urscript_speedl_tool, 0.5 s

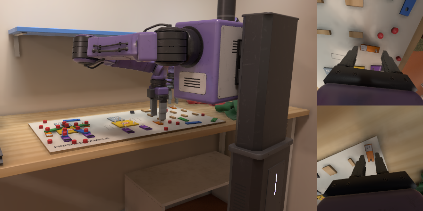R 82 275 1509, 0 100 0, 93 0 36, 30. L 1 275 1179, 0 100 0, 46 0 -89, 70. Base. Camera 321, 0 19 98, 100 -1 0

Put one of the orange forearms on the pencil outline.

speedl(in_tool([0.000, 0.000, 0.000, 0.00, 0.00, 0.00]), a=5) # right
rq_move(174) # right
speedl(in_tool([0.001, 0.000, 0.050, 0.00, 0.00, 0.00]), a=5) # left
rq_move(66) # left
set_base([0.000, 0.000, 0.000])
